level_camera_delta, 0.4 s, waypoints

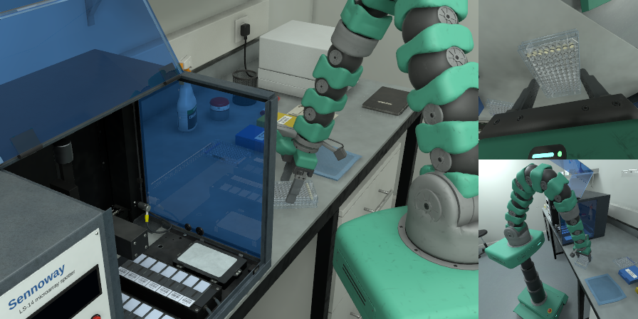R 125 766 1236, -28 96 3, 8 5 -100, 80. Camera 800, 0 49 87, 100 -1 0

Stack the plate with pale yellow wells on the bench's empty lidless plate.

R499500500500500500515
